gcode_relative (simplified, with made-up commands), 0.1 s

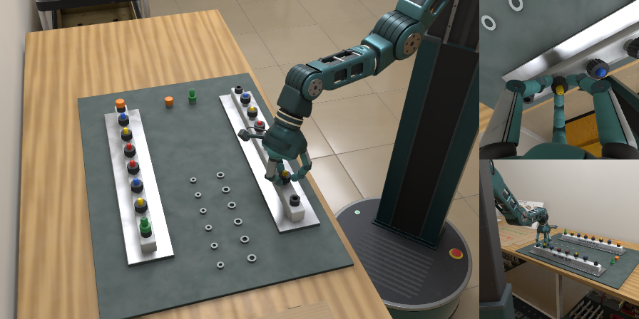R 562 -210 941, -12 1 -99, -98 16 12, 26, tips 0 -21 152, 19 11 153, -19 11 152. Base. Camera 1406 199 1804, -64 -40 -66, -54 84 0

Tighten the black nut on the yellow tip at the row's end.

G91 G1 X0.0 Y0.0 Z0.0 A-0.2 B0.5 C9.5 S29.4
M100 (middle) -1.6 0.3 0.2
